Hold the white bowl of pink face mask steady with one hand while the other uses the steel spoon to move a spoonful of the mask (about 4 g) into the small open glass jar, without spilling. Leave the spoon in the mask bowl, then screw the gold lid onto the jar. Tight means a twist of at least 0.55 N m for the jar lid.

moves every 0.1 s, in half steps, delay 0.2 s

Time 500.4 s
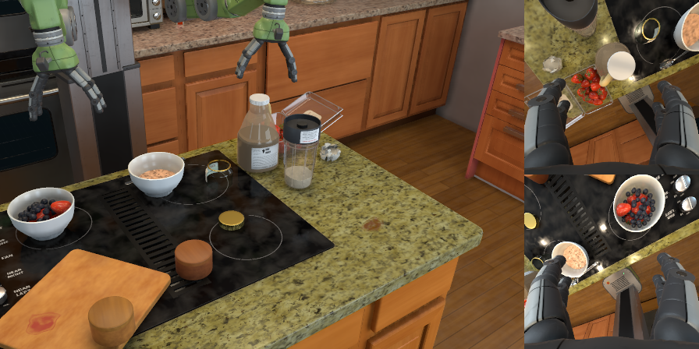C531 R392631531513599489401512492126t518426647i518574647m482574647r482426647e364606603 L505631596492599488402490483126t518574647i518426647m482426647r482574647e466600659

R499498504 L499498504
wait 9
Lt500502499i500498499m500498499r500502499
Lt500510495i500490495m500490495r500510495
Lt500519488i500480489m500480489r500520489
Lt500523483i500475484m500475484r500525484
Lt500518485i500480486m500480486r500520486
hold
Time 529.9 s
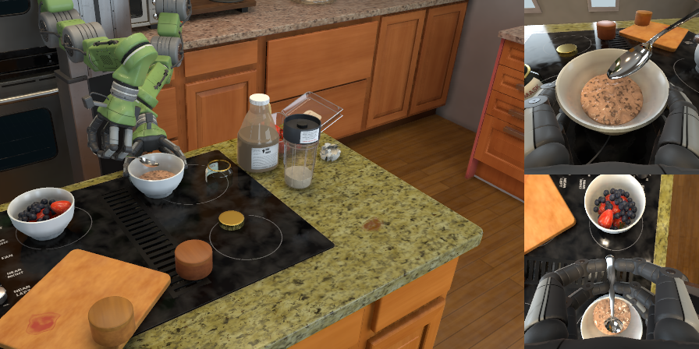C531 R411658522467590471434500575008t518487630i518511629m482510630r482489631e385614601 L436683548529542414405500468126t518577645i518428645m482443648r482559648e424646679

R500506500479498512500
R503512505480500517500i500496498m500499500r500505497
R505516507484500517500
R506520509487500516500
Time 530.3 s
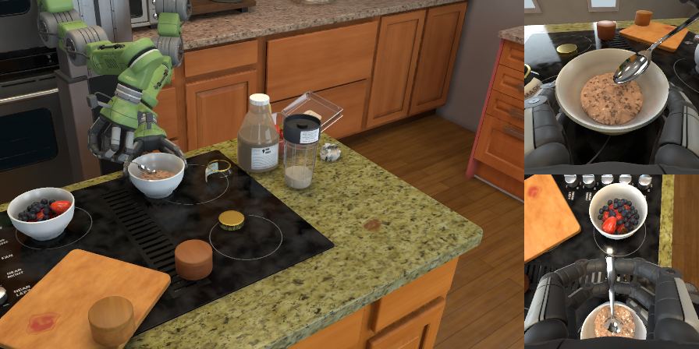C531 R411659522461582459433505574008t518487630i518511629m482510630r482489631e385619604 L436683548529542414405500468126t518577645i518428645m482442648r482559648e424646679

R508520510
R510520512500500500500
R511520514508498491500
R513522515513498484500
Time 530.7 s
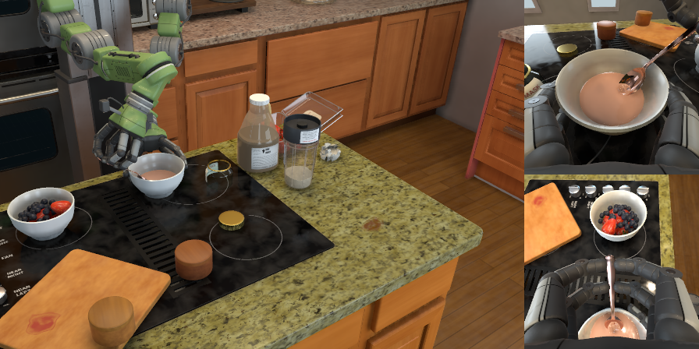C531 R413664523455577455433504574008t518487629i518511630m482510630r482489631e387621606 L436683548529542414405500468126t518577645i518428645m482442648r482559648e424646679

R513526515516500479500
R513526515518500479500
R513522517516500481500 Lt500493503i500517504
R511514514514500482500
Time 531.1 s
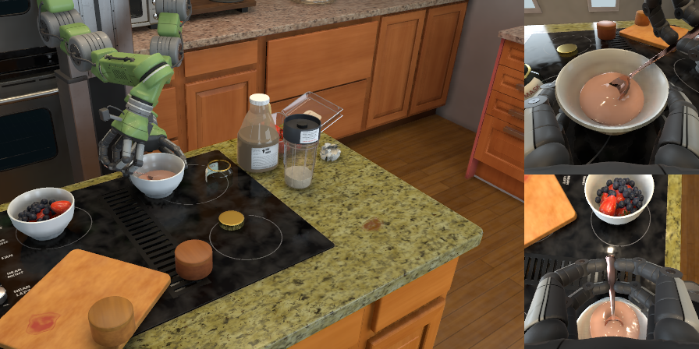C531 R416670526466587464433504574008t518487630i518511630m482510630r482490630e385622605 L436683549529542414405500468126t518577645i518428645m482442648r482559648e424646679

R506508509516500483500
R500504502518500479500
R493502497521500476500
R489502494524500472500
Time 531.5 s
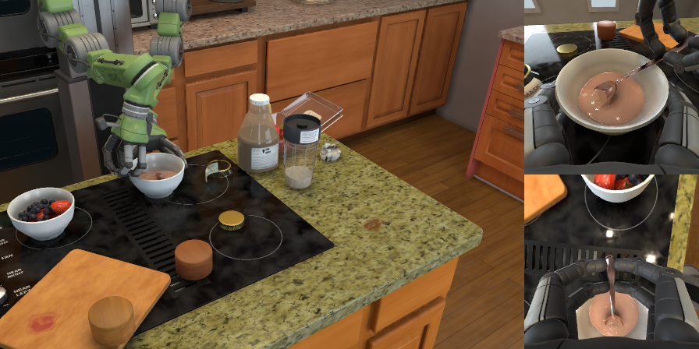C531 R418673528479595475434505575008t518488629i518511630m482510631r482490631e383622603 L436683548529542414405500468126t518578645i518428645m482443648r482559648e424646679

R489504494526500470500
R489504494526500470500
R491500494521500474500
R493496497516500479500
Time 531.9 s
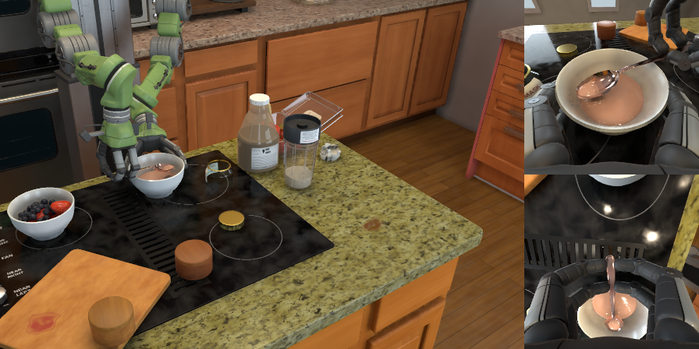C531 R417674526499600494435504576008t518488629i518511630m482510631r482490631e378621597 L436683548529542414405500468126t518578645i518428645m482443648r482559648e424646679

R494494501511500486500
R496492501508500489500
R498494502
hold
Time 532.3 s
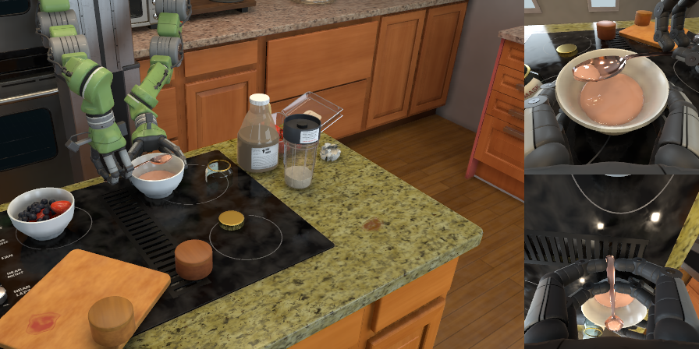C531 R416674525511599503435505576008t518488629i518511630m482510631r482490631e376620593 L436683548529542414405500468126t518578645i518428645m482443648r482559648e424646679

hold
hold
hold
hold
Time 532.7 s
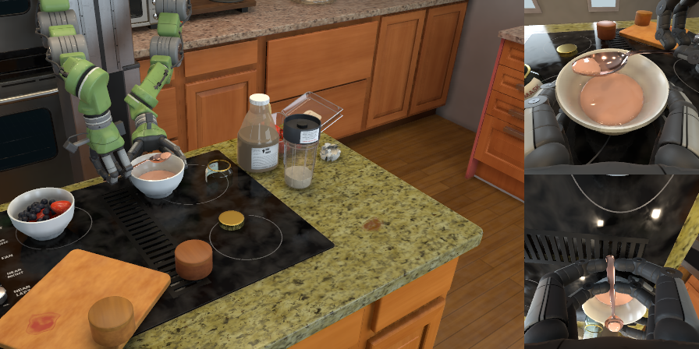C531 R416674525512599504435505576008t518488629i518511630m482510631r482490631e375620593 L436683548529542414405500468126t518578645i518428645m482443648r482559648e424646679

hold
R498490502495500505500
R496480501489500512500
R496470499482500521500
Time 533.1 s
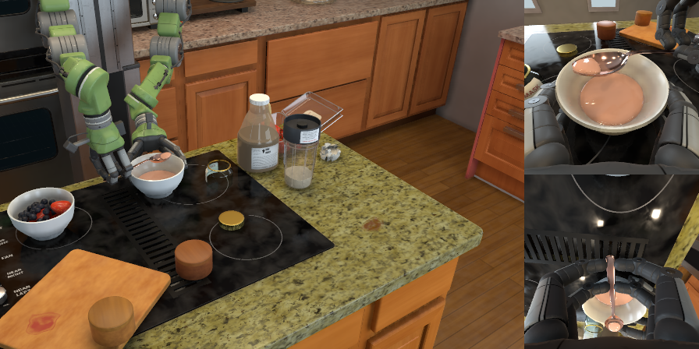C531 R415673525510599502435505576008t518488629i518511630m482510631r482490631e376620593 L436683548529542414405500468126t518578645i518428645m482443648r482559648e424646679

R494464499477500526500
R494460499474500528500
R494462499476500530500
R493462497476500530500
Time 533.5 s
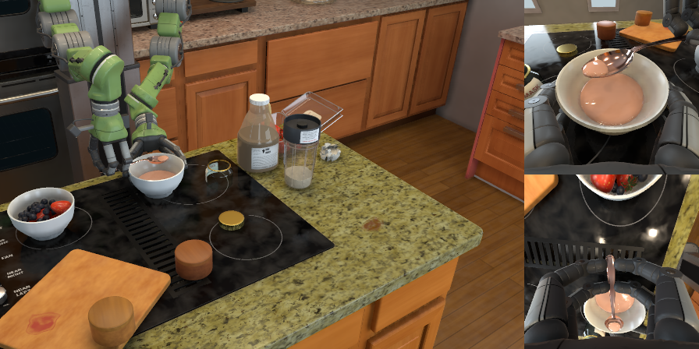C531 R414666524493599486434506575008t518488629i518511630m482510631r482490631e379618597 L436683548529542414405500468126t518578645i518428645m482443648r482559648e424646679

R493464497474500528500
R494472499479500522500
R496478499484500517500
R498490502489500514500
